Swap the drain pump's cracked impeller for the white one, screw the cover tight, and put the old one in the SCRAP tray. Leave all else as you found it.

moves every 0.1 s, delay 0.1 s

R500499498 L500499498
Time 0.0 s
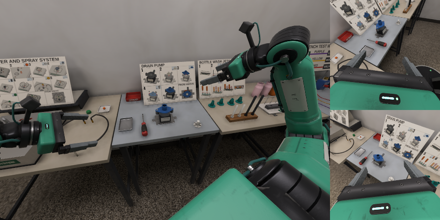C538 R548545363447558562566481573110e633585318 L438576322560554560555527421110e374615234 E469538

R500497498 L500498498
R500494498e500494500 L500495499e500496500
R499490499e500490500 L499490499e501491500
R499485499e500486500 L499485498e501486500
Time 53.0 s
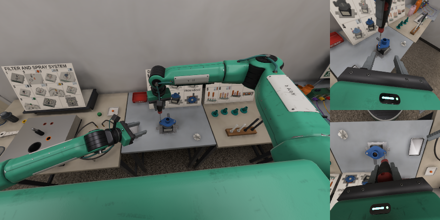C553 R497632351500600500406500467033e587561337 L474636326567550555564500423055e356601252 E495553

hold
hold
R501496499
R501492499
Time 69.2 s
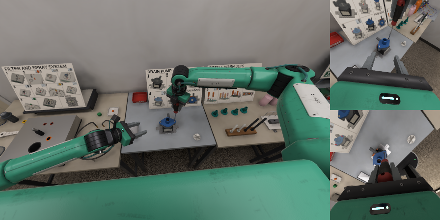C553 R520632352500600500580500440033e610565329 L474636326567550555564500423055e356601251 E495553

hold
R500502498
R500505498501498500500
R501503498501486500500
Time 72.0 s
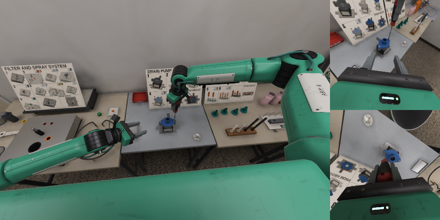C553 R520633353500600500435500424033e607554331 L474636326567550555564500423055e356601252 E495553

R500495498500492500500
R501495499500513500500
R501497499500528500500
R501498500500541501500
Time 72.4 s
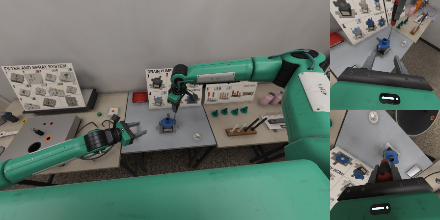C553 R520632352500600500438500422033e607554330 L474636326567550555564500423055e356601251 E495553

R501499500500550501500
R502499500499554501500e500501500
R502499500499554500500
R502499500500554500500
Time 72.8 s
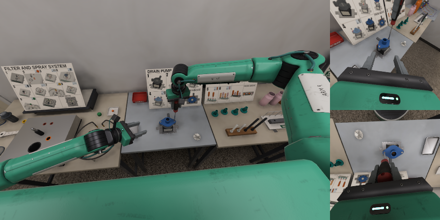C553 R520631353500600500401500486033e608554330 L474636326567550555564500423055e356601251 E495553

R502499499500554501500
R503499499500555501500
R503499499500555500500e500501500
R502499498500554500500
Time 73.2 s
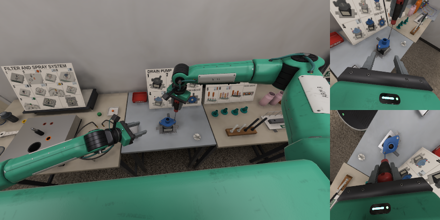C553 R521631353500600500423500564033e609556330 L474636326567550555564500423055e356601251 E495553

R501499498500554501500
R501499497500554501500
R501499497500554501500
R501499498500555501500e500501500
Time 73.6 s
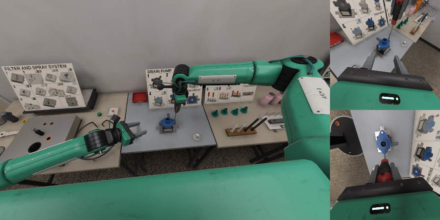C553 R521632352500600500495500600033e610558329 L474636326567550555564500423055e356601251 E495553

R501499498499555500500
R501499497499554500500
R500499497500554500500
R500499498500554500500
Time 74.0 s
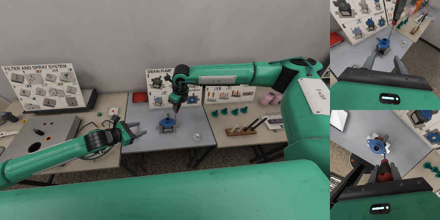C553 R521632352500600500571500570033e610559329 L474636326567550555564500423055e356601251 E495553

R500499498500554501500e500502500
R499499498500555501500
R499499498500555500500
R499499498499554500500
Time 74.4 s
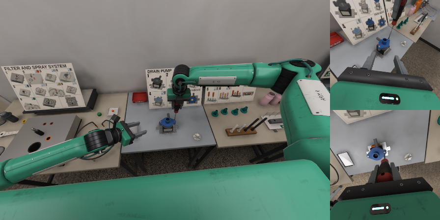C553 R520631352500600500600500494033e610560329 L474636326567550555564500423055e356601251 E495553

R499499499499550500500
R500499499500531500500
R501499499501511500500
hold
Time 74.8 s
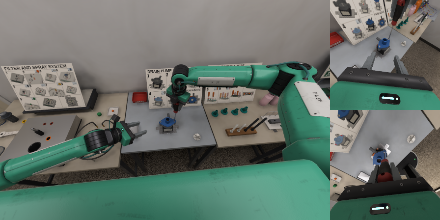C553 R520631351500600500580500440033e610563329 L474636326567550555564500423055e356601251 E495553

hold
R500502499
R500505500500498500500
R501504499500486500500
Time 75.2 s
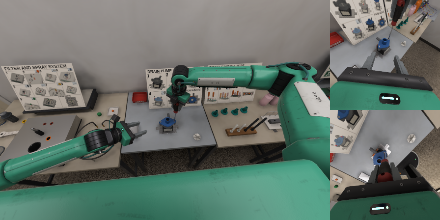C553 R520632352500600500580500440033e610563329 L474636326567550555564500423055e356601251 E495553

R502501499500472500500e501497500
R502501499500458500500
R502501499500449500500
R502501499500446500500e499494501
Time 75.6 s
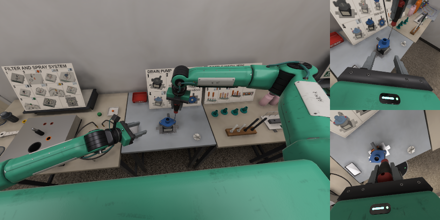C553 R520633352500600500599500485033e610562329 L474636326567550555564500423055e356601252 E495553

R502501500501445500500
R502501500501445499500
R502501500501445499500
R502501500501445500500
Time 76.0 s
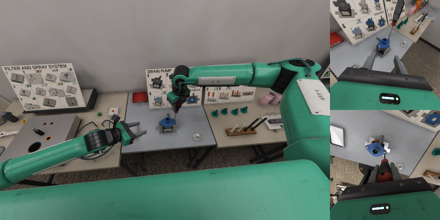C553 R521633352500600500578500562033e610560329 L474636326567550555564500423055e356601252 E495553

R502501500500445500500e498496501
R501501501501445499500
R500501500501445499500
R500501500501445499500
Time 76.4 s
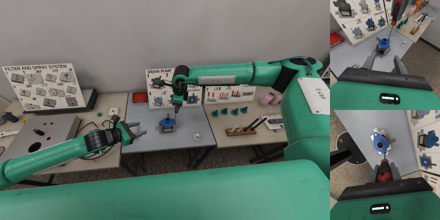C553 R521633353500600500507500600033e610558330 L474636326567550555564500423055e356601251 E495553

R500501500501444500500e496494502
R500501500500444500500
R500501500501445499500
R500501500501445500500
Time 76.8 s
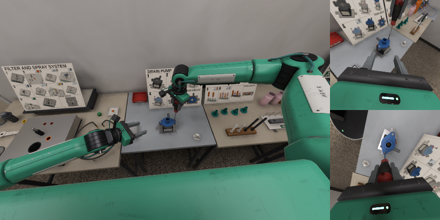C553 R520633353500600500430500571033e609556330 L474636326567550555564500423055e356601252 E495553

R500501500501445500500
R500501499501445500500
R499501499501445499500e496497502
R499501498501445499500
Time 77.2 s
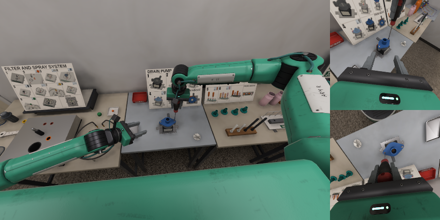C553 R520633353500600500400500496033e608556330 L474636326567550555564500423055e356601252 E495553

R500501498501445500500
R500501498501445500500e498497501
R500501498501449500500
R500498498501468500500
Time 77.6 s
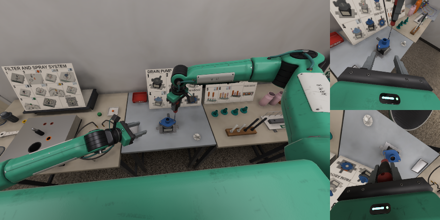C553 R520633353500600500435500424033e607554331 L474636326567550555564500423055e356601252 E495553

R501495499500490500500
R501495500500512500500
R501497499500528500500
R501499499500541501500
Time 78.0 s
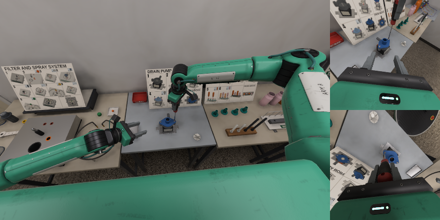C553 R520632353500600500437500422033e607553330 L474636326567550555564500423055e356601251 E495553

R501499500500550501500e501501500
R502499500500553500500
R502499500499554500500
R501499499500555501500
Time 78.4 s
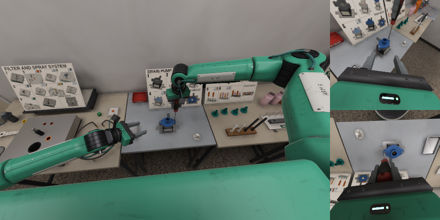C553 R520631353500600500401500486033e608554330 L474636326567550555564500423055e356601251 E495553

R502499499500554501500e502503499
R503499499500554501500
R503499499500555501500
R502499498499554500500e500503500
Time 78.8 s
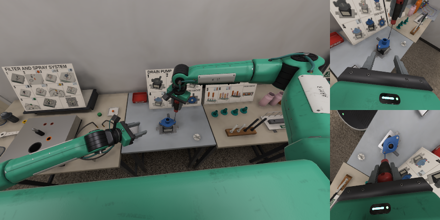C553 R521632353500600500423500564033e609556330 L474636326567550555564500423055e356601251 E495553

R501499498499554500500
R501499497500554500500
R501499497500554501500e502502499
R501499497500555501500
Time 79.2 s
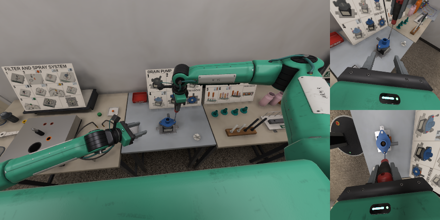C553 R521632353500600500495500600033e609557329 L474636326567550555564500423055e356601251 E495553

R501499497500555500500
R501499497500554500500
R500499498500554500500e498502501
R500499498500554501500
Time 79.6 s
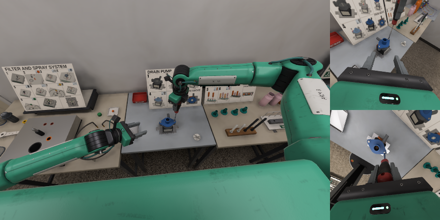C553 R521632352500600500571500570033e610559329 L474636326567550555564500423055e356601251 E495553

R499499498500554501500
R499499498499555500500
R499499498499555500500e498503501
R499499499500554500500
